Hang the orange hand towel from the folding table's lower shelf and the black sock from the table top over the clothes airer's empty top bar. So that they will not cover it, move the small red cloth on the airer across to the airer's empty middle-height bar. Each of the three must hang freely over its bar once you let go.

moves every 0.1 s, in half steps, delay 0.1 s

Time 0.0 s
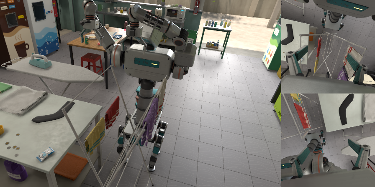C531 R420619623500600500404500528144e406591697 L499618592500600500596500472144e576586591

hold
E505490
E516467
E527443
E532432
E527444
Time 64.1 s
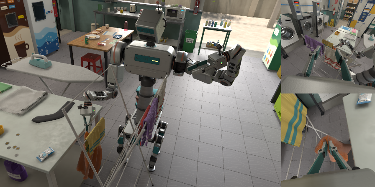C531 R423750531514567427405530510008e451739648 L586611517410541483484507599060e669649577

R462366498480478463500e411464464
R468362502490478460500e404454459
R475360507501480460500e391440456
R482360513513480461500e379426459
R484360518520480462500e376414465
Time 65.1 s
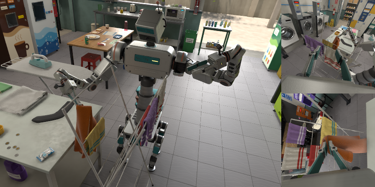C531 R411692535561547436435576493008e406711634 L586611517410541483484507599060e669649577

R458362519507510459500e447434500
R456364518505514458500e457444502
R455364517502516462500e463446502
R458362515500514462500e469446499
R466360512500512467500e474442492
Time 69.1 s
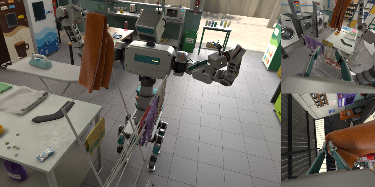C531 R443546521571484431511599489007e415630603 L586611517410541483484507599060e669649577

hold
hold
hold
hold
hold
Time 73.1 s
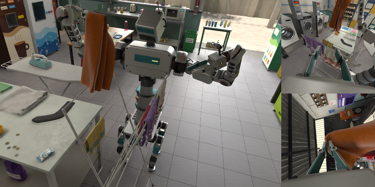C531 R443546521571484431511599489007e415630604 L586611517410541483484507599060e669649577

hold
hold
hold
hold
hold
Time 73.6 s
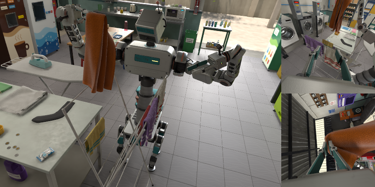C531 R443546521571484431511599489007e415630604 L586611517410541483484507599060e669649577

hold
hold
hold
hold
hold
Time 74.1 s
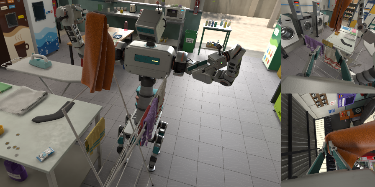C531 R443546521571484431511599489007e415630604 L586611517410541483484507599060e669649577

hold
hold
hold
hold
hold
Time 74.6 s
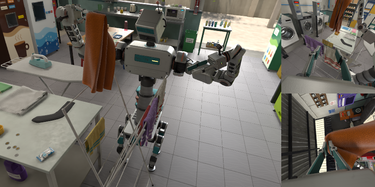C531 R443546521571484431511599489007e415630604 L586611517410541483484507599060e669649577

hold
hold
hold
hold
hold
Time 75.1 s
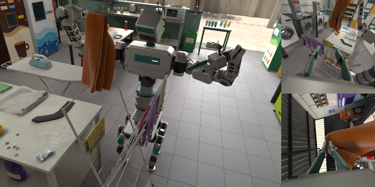C531 R443546521571484431511599489007e415630604 L586611517410541483484507599060e669649577

hold
hold
hold
hold
hold
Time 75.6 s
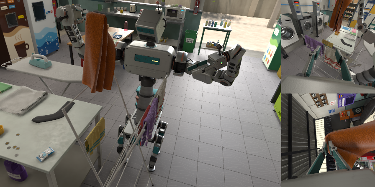C531 R443546521571484431511599489007e415630604 L586611517410541483484507599060e669649577

hold
hold
R514500496
R529504491
R541518488499498498500
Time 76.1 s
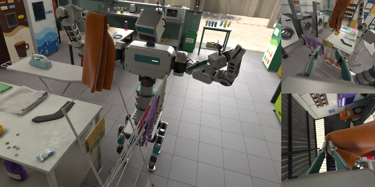C531 R444546521571484431511599489007e415630603 L586611517410541483484507599060e669649577

R543534489498494496500
R532556492498486496500
R516576497497480495500
R502590499497474495500
R495598503497472495500
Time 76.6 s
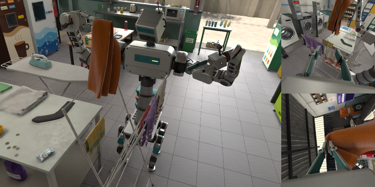C531 R451554519574483436513598489007e416639600 L587611517410541483484507599060e669649577

R483602506496470495500
R472606506496470495500e496564497
R453608509496468495500e498552501
R439610511497468495500
R429608513498470496500
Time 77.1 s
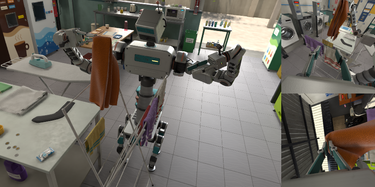C531 R447576520585478453519598490007e416655599 L586611517410541483484507599060e669649577

R421604515500474500500
R414592520502482504500
R408584525504488509500e463474524
R403572529508498516500e462470527
R400566531509504520500
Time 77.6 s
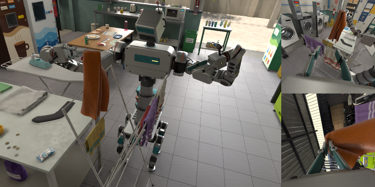C531 R430598523592479468520598493007e410657603 L586611517410541483484507599060e669649577

R401560533511510524500
R399560534511510524500
R404564531511512524500
R410568529511512524500
R421576526511512524500
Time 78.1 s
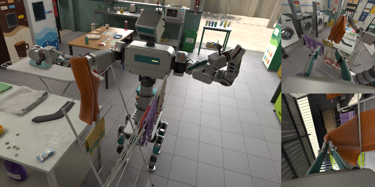C531 R408612530592495462505600499007e400650611 L586611517410541483484507599060e669649577

R430580524508510523500
R440586519509510520500
R449590515508508518500
R457592511508508518500
R465592510508508516500
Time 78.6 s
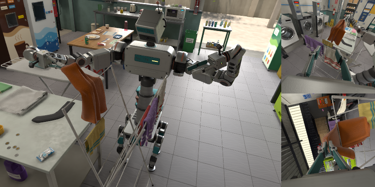C531 R394629535589512455490599506007e394651618 L586611517410541483484507599060e669649577

R471590509507506515500
R478590506505504511500
R486586504503504507500
R494584501503502505500
R500582500502502504500
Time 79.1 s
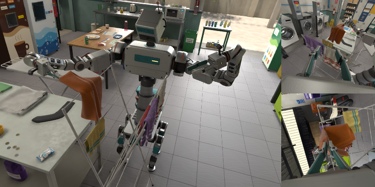C531 R388648536585522452481598511007e391661621 L587611517410541483484507599060e669649577

R505578497
R508572498
R508562498
R504540500
hold
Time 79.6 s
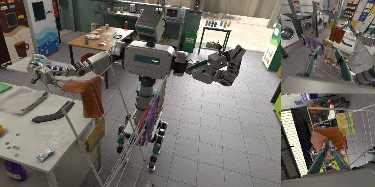C531 R389665536584523452480597512007e392674623 L587611517410541483484507599060e669649577

hold
hold
hold
hold
hold
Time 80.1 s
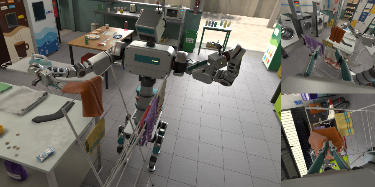C531 R389667536584523452480597511007e392676624 L587611517410541483484507599060e669649577

hold
hold
hold
hold
hold
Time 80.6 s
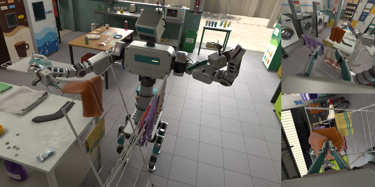C531 R389667536584523452480597512007e392675624 L587611517410541483484507599060e669649577

hold
hold
hold
hold
hold
hold
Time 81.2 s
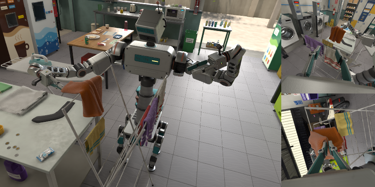C531 R389667536584523452480597511007e392675624 L587611517410541483484507599060e669649577

hold
hold
hold
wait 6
R504512500499502498500
R510524498498504496500
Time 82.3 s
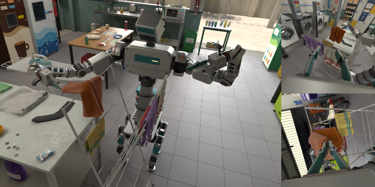C531 R389667536584523452480597512007e392675624 L587611517410541483484507599060e669649577

R516534497497504495500
R519536498495504494500
R519536498495504494500
R515532500496504495510e519550509
R507522501
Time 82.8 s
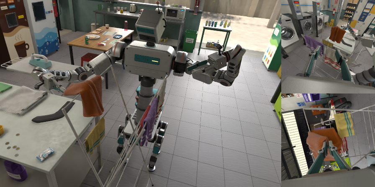C531 R392673535584519449484598509007e394686626 L587611517410541483484507599060e669649577

R501510502500502500527
R496502502
R495498503500500500528
R490498507
R480496514500500500510
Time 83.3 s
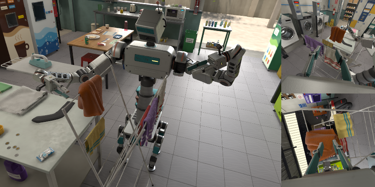C531 R393676536583518447485598509047e395689627 L586611517410541483484507599060e669649577

R454490530
R430484544500500500503
R425482548
R435488541
R461492525
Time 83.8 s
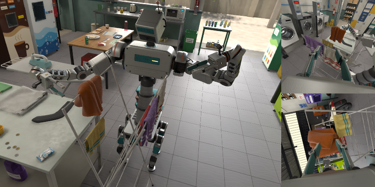C531 R383673542583517448485598509060e390683630 L586611517410541483484507599060e669649577

hold
hold
hold
hold
R500500500
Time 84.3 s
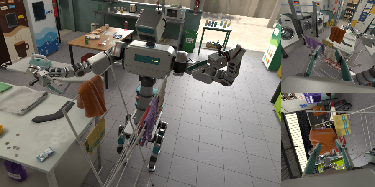C531 R378672545583517447485598509060e388678631 L586611517410541483484507599060e669649577

hold
hold
hold
hold
hold
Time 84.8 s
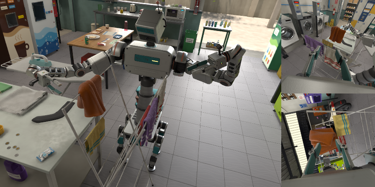C531 R378672545583517448485598509060e388678631 L586611517410541483484507599060e669649577

hold
hold
hold
hold
hold
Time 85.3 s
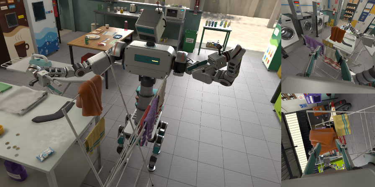C531 R378672545583517448485598509060e388678631 L586611517410541483484507599060e669649577

hold
hold
hold
hold
hold
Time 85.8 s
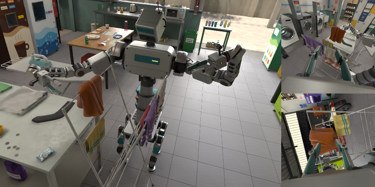C531 R378672545583517448485598509060e388678631 L586611517410541483484507599060e669649577

hold
R494508525508506503500
R490516553516512506500
R480526591525518511500e477574603
R479530616531522514500e473568627
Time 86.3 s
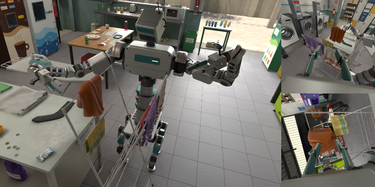C531 R377674550580522445483597515060e387683636 L587612517410541483484507599060e669649577

R478534629535524514500e472552643
R480536633536526516500e472532652
R478538634538524515500e476512652
R477538632538524515500e482500647
R478540627538524515500e490492635
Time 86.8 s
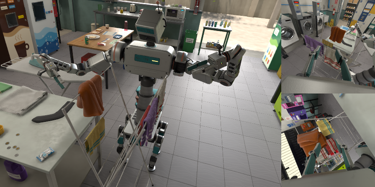C531 R372682577565546439478588543060e381694665 L586611517410541483484507599060e669649577

R479544620538524515500e497490623
R480550613538524515500e504490608
R478556605541526516500e508492593
R478562596541526516500
R477566588541526516500
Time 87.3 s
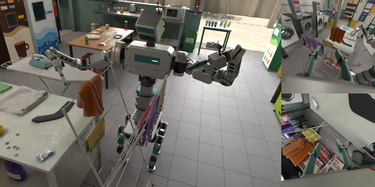C531 R368692602546569444480570569060e381694691 L586611517410541483484507599060e669649577

R477572579538526515500
R478576572538526515500
R479582563539526517500e518508538
R481586555539526517500e516510530
R482592546539526517500e515512522
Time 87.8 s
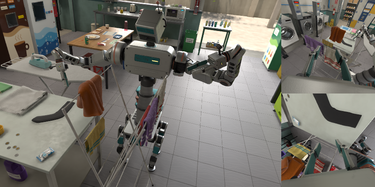C531 R363708617527587459489545588060e385694704 L586611517410541483484507599060e669649577

R484596541539526517500e512510516
R484598536539526517500e510510511
R485598534539528517500e507508506
R484598532536528516500e505508502
R486594531536526516500e502504499
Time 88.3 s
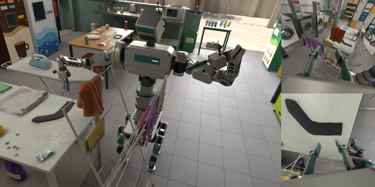C531 R359729626510598482504518598060e387697707 L586611517410541483484507599060e669649577

R486580526531522514500e500502496
R490562520523516511500e497500495
R494536511514510507500e498502496
Re499502498
hold
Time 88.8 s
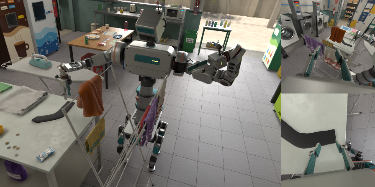C531 R357743630500600500516500599060e387697707 L586611517410541483484507599060e669649577

hold
hold
R502522499
R503546501500498500500
R503568501e536558492
R503576501
